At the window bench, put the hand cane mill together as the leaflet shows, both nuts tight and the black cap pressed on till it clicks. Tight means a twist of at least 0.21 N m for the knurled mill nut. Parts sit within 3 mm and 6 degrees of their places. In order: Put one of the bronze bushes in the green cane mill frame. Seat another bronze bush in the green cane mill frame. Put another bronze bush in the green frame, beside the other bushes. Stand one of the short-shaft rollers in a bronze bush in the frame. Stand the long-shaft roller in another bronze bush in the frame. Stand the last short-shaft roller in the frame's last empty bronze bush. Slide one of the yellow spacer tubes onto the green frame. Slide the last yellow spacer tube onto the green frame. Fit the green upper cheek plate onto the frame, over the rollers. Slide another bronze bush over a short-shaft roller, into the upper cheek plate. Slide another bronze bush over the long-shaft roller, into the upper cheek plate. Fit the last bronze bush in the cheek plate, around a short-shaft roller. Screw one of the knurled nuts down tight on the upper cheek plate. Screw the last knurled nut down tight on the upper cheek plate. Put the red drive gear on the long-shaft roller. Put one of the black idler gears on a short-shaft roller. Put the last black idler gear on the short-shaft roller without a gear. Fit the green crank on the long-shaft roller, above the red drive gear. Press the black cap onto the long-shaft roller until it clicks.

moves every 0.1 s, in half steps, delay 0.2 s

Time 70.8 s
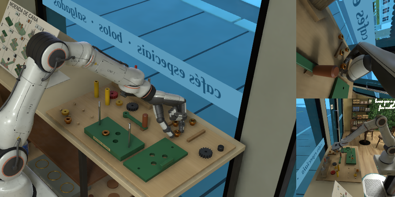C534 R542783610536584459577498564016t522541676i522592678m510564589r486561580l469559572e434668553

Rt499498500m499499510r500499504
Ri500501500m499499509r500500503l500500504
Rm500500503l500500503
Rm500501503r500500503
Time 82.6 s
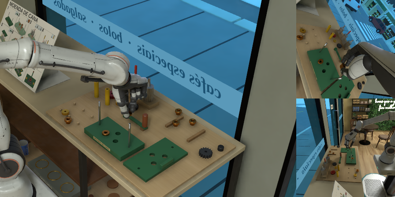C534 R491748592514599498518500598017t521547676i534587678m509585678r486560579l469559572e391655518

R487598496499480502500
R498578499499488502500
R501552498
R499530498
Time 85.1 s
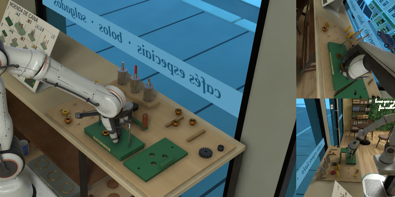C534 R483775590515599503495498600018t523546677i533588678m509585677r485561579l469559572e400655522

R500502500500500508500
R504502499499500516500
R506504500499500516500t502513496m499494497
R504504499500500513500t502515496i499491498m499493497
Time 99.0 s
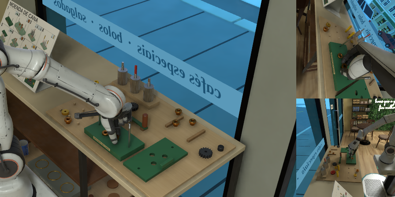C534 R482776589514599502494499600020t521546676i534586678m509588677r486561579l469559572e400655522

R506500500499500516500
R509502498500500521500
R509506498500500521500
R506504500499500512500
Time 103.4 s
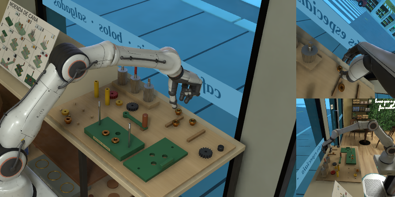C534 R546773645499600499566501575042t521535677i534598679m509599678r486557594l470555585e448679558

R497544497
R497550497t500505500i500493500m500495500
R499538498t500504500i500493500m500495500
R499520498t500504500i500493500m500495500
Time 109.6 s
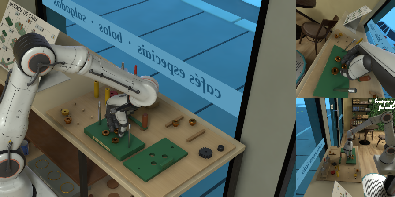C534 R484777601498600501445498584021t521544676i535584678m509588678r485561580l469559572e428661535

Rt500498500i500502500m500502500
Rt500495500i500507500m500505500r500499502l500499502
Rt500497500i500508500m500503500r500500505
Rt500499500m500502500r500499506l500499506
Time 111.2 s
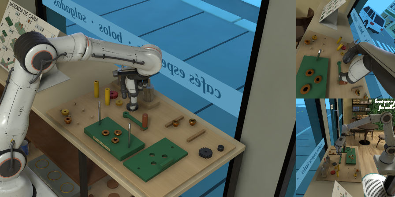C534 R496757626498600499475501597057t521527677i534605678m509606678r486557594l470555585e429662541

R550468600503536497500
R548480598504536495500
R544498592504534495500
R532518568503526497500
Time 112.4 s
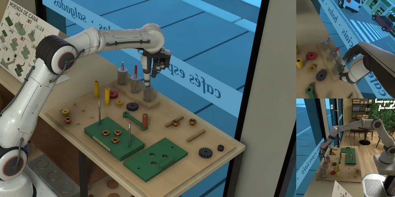C534 R514757663499600499521501598057t521527677i534605678m509606678r486557594l470555585e439673559

R497520495t500506500i500494500m500495500
R498540493
R499550496i500494500m500495500
R499542498t500504500i500494500m500495500
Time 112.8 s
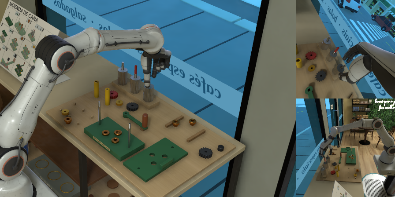C534 R514758663500600499521501598055t521528677i534604678m509605678r486557594l470555585e439673559

R499524498t500504500i500494500m500495500
R499508498t500504500i500494500m500495500
Rt500505500i500499500m500495500
Rt500505500i500500499m500499500
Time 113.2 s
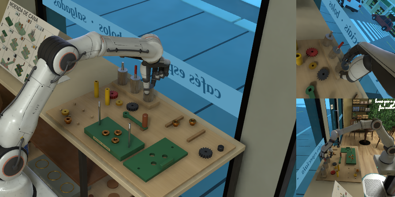C534 R514767662500600499521501598041t521535677i534597679m509598678r486557594l470555585e440675560

Rt500504499i499494499m500497499
Rt501515496i499488497m500492497r500500497l500501497
Rt502525493i498483496m500486495r500500496l501500496
Rt503529491i498482495m499485494r500500496l501501496
Ri497482495m499485494r500500496l501501496
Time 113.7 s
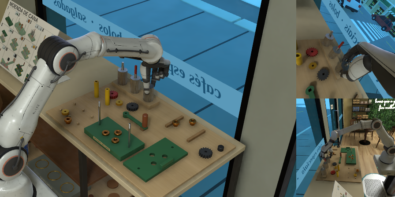C534 R514768663500600499521501598036t521538677i534595679m509596678r486557593l470555584e440675560

Rt503529491r500500496l501501496
Rm500485495r500501496
Rr500501496l500501497
R499494496r500501496l500501497
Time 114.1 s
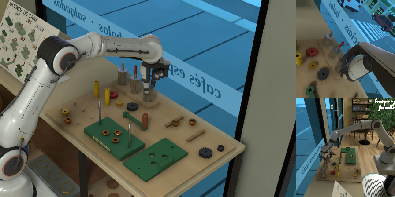C534 R514768663500600499521501598034t521539676i534594678m508595678r486557587l470557578e440675560

R499472496
R498446493r499501497l500501497
R486428477
R471432456
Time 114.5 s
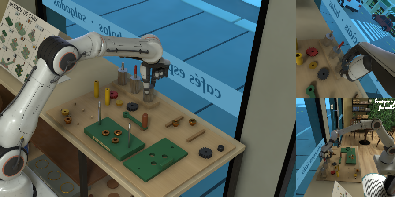C534 R514767662500600499521501598034t521539677i534594678m509594678r486558583l470558575e440674560

R457450433r500502499l500501499
R449468420
R442480414
R442486414r499502499
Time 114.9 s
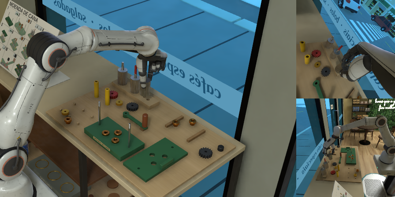C534 R509755654500600500521500598034t521539677i534594678m509594678r486559581l469559573e432667552

R445486413
R445486413
R443486412
R442488414
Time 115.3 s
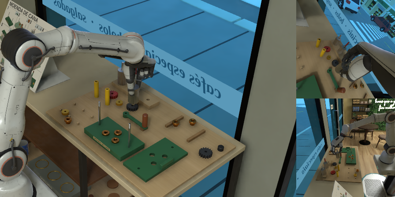C534 R497753636501600500521500598034t521539677i534593678m509594678r485561580l469560572e418658537

R442488414
R442490414
R443494412
R445500417
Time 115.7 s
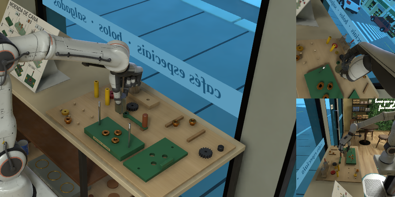C534 R484751617501600500521499598034t521539677i534593678m509594678r485561580l469560572e403655524

R464514446
R483526474
R497526491
R499516496
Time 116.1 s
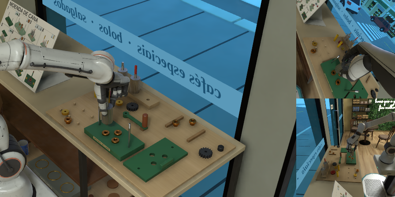C534 R473752601501600501521499598034t521539677i534593678m509594678r485561580l469560572e388656514

R499506496
R499498498
hold
hold
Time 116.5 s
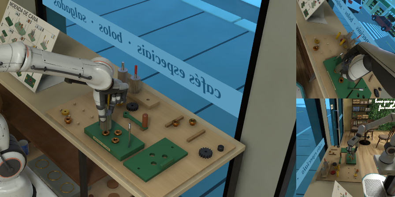C534 R473758600500600499521501598034t521539677i534593678m509594678r485561580l469560572e389655515

R498498499
R498502499
R501504498502500501500
R501502498
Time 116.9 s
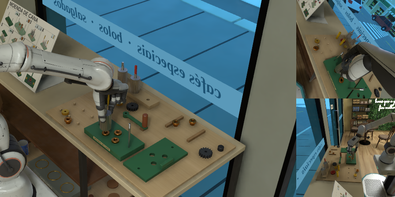C534 R472758600500600499521501598034t521539677i534593678m509594678r485561580l469560572e389655515

R499502498
R499504498
R499506498
R500508500
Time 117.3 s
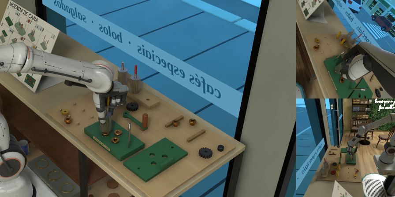C534 R472760600500600500521500598034t521539677i534593678m509594678r485561580l469560572e390655516

R500510500
R501510498
R499502498
hold
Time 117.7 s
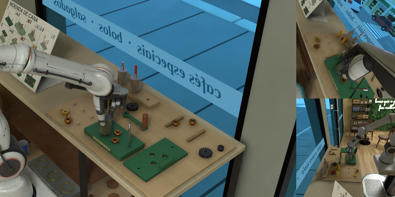C534 R472763600499600500521500598034t521539677i534593678m509594678r485561580l469560572e391655516

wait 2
R501500498t502515496i499491498m500493497
Rt500499500i500499500m500499500
Ri500501500m500501500
Rt500499500i500502500m500502500
Rt500499500i500502500m500502500
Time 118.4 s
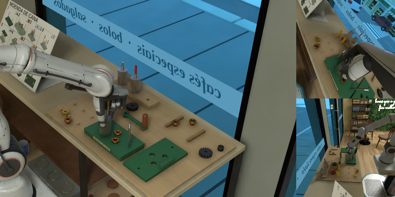C534 R473764600499600500521500598037t522536677i534594679m509595678r485561580l469560572e392655517

Rt500498500i500502500m500503500
Rt500496500i499505500m500504500r500497504l501497503
R498498499t500498500i499503500m500502500r501496505l500498504
Rr500497509l501497508
R500494500t500499500i500501500m500501500r500499506l501499504
R501474498t500494500i500506500m500506500l502497505
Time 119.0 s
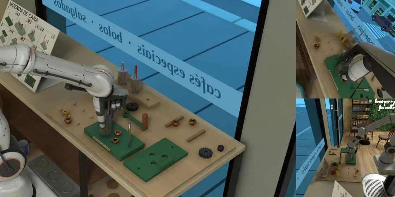C534 R472764600499600500521500598045t521533677i534600679m509600678r486558583l469557575e392655517

R500450500r500500503l501499504
R502428507r500500503l500500502
R506420521r500500503l500500502
R520436554r500500503l500500502
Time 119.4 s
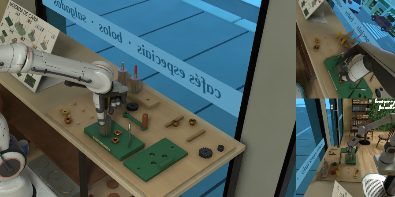C534 R472758600500600500521500598054t521529677i534605679m509604678r486557590l470554581e389655515

R533456587l501500502
R539476608
R540484612
R538490611
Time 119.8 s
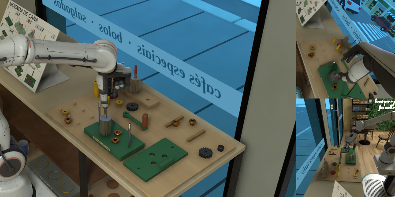C534 R476745611500600499521501598057t521527677i534606679m509606678r486557593l470555584e394655518

R537490609
R538490611
R538490611
R538492609
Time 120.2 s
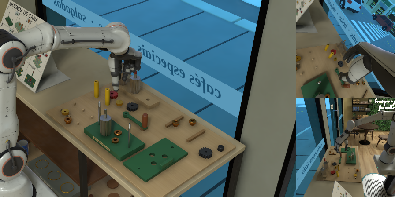C534 R485742635499600498521502598057t521527677i534606679m509606678r486557594l470555584e410656532

R538494609
R538500609
R535512606502500499500
R527542583
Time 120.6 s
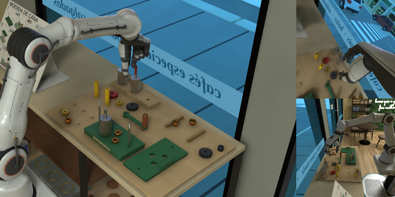C534 R493740659499600498521502598057t521527677i534606679m509606678r486557594l470555584e424663549

R520568554
R510562524
R502544507
R499528498
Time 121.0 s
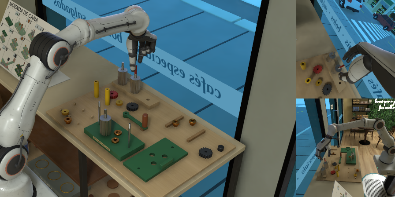C534 R500749677499600497521503598057t521527677i534606679m509606678r486557594l470555584e434674564

R499520498
R501512496
hold
R501500498
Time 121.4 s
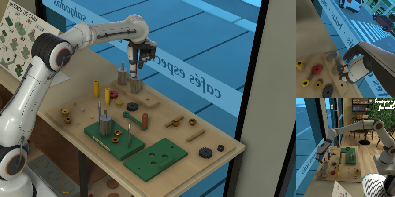C534 R500756678499600498521502598057t521527677i534606679m509606678r486557594l470555584e434675565

hold
hold
hold
R499518496501502498500t500503500i500495500m500496500
R500538494t500505500i500493500m500494500
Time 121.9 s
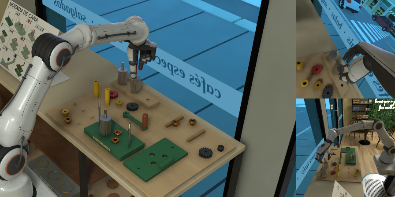C534 R500757679499600499521501598057t521527677i534606679m509606678r486557594l470555584e435675565

R497548495500502500500t500505500i500492500m500494500
R499542496t500505500i500492500m500494500
R499526498t500504500i500492500m500494500
Rt500504500i500492500m500494500
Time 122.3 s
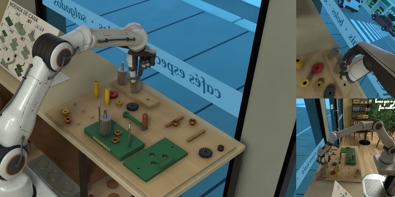C534 R500765678500600499522501597045t521532677i534598679m509600678r486557594l470555584e435675566

Rt500505500i500498499m500494500
R499498496t500505500m500499500
Rt501510498i499490498m500495498r500500498l500501499
Rt502520494i498484496m499490495r500500496l501501496
Rt502520494i498484496m499488495r500500496
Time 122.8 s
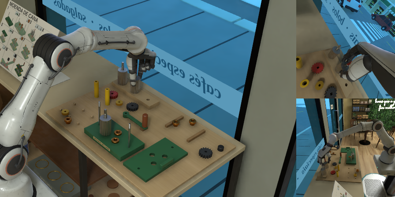C534 R500768678500600499522501597037t521536677i534595679m509594679r486557594l470555584e435676567

Rt502523493i497484495m499488495r500500496l501501496
Rt502526492i497483495m500488495r500500496l501501496
Rt503529492i497482495m500487495r500501496
Rr500501496l500501497
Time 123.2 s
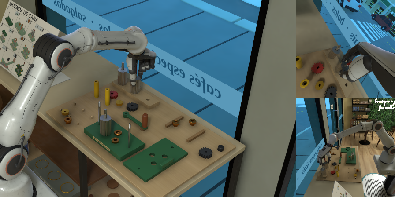C534 R500768678500600499522501597034t521537676i534592679m508593678r486557589l470556580e435676566

Rr500501496l500501497
R499492496r500501496l500501497
R499470496
R500444492t503529491r499501497l500501498
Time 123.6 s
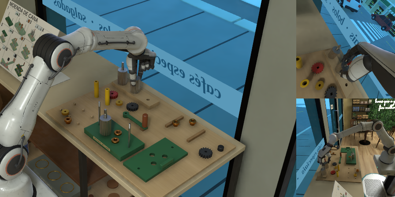C534 R500768678500600499523501597034t521538676i534592679m509593678r486558584l470558576e435676566

R495428469502502501500
R489428440500504500500r499502498l500501498
R483450416500506500500
R481468403500508500500
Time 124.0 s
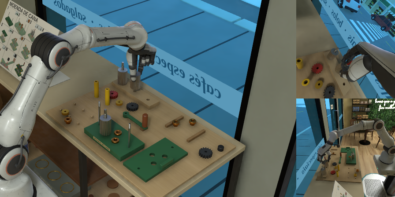C534 R499760676500600499523501597034t521537676i534592679m509593678r486559581l469559573e433673563

R481486396498508501500
R479486394498508501500
R481486394498506501500
R479486394498506501500
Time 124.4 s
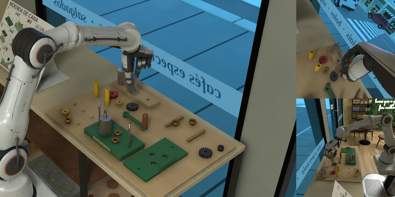C534 R495754656500600500528500596034t521537676i534592679m509593678r485560580l469559572e423662548

R479486396498506501500
R479488396498506501500
R481488396498508501500
R479488394496508501500
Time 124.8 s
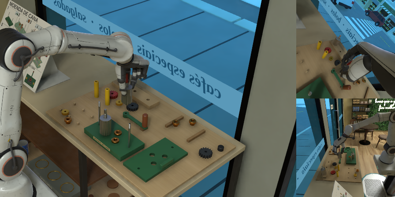C534 R491752637500600501533499594034t521537676i534592679m509593678r485560580l469559572e412656533

R480492392496508501500
R480500398498506501500
R487516431498504501500
R495526469
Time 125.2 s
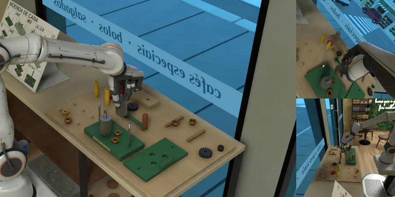C534 R486751611501600501539499592034t521537676i534592679m509593678r485560580l469559572e398655520

R499526489
R500516494
R499504496
R499498498
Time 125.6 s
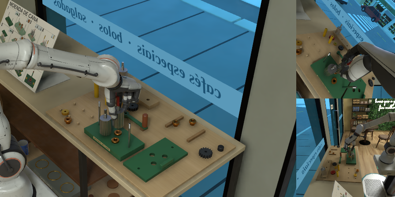C534 R484756602500600501541499591034t521537676i534592679m509593678r485560580l469559572e393655518

R499496498
hold
R501494498500502500500
hold
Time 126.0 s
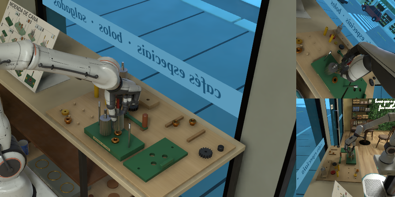C534 R484758601500600500541500591034t521537676i534592679m509593678r485560580l469559572e394655518

hold
R498496499
R498500499
R500502500
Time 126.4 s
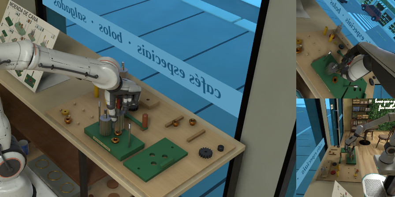C534 R485758601500600500542500591034t521537676i534592679m509593678r485560580l469559572e394655518

R501502498
R501502498
R499502498
R499504498
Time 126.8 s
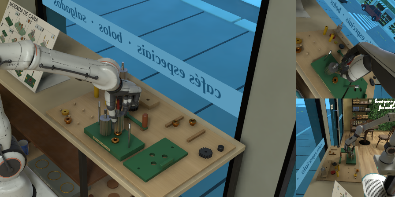C534 R485759601500600499541500591034t521537676i534592679m509593678r485560580l469559572e395655518

R499508498
R500510500
R500508500
R501502498
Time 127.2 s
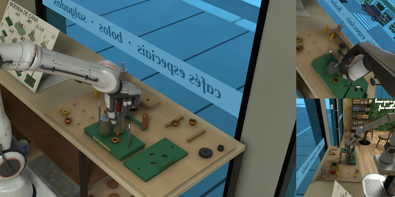C534 R484762601500600500541500591034t521537676i534592679m509593678r485560580l469559572e395655519

R499498498
hold
Rt504529491i497481494m500488496r500501499
R499500498t503522494i497486496m500491497
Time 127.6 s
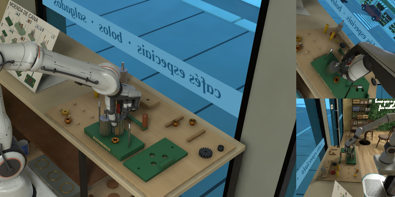C534 R485764601500600500541500591034t521537676i534592679m509593678r485560580l469559572e396655520

Rt501508499i499495499m500497499r500500499
R498498499t500499500i500501500m500501500r500499500
Rt500499500i500501500m500501500
Rt500499500i500502500m500502500
Rt500498500i500502500m500502500
Rt500496500i500506500m500505500r500500502l500499502
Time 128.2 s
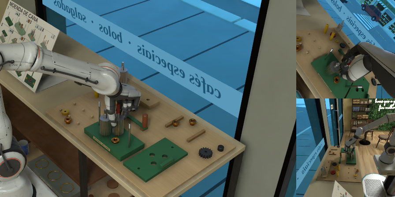C534 R484764601500600500541500591038t521535677i534594679m509595678r486560579l469559572e396655519

Ri499506499r500499505l500499504
Rt501499500i499504499m500502500l501496506
R501494498m500501500r500498509l501498507
R501472498t500496500i500506500m500506500l501499503
R501444498500498500500r500499506l501500502
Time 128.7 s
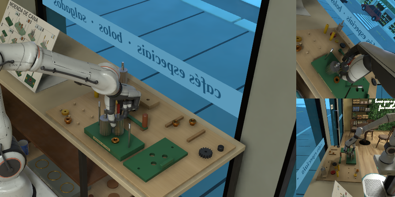C534 R484764601500600500541500591047t521531677i534600678m509599678r486559584l469558576e396655519

R501420498500496500500t500496500r500500503l500500502
R499410504499494502500r500500503
R500404529499490502500l500500502
R501414559499486502500l501500502
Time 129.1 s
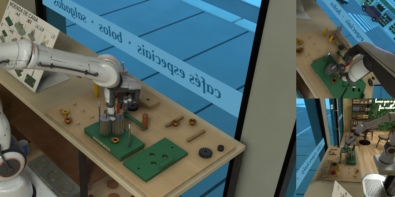C534 R484753601500600500540500592056t521528677i534606678m509605678r486557591l469556580e393655517

R502450592499484502500l501500502
R501488615500484500500l501500502
R502512628500484500500
R500522627502486501500
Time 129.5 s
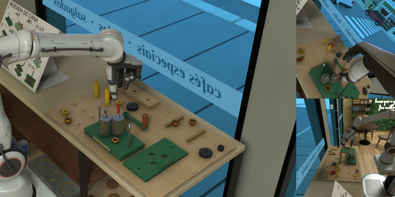C534 R485736613500600499532501595057t521527677i534606678m509605678r486557593l470556583e397655520

R500524625504486501500
R500524625504486499500
R500524627504488499500
R498524625504488499500
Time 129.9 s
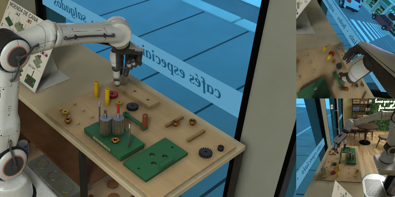C534 R485740637499600498522503597057t521527677i534606678m509605678r486557594l470556584e413657535

R499524623504486499500
R499524623504486499500
R499528623504486499500
R499532615506486500500
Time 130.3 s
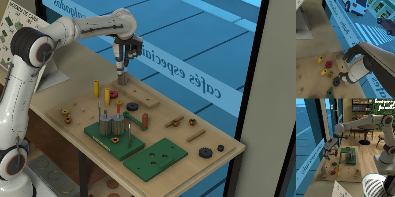C534 R485746667499600497511503599057t521527677i534606678m509605678r486557594l470556584e425665554

R501534580506490500500
R501534540
R500524515505498497500
R500518508
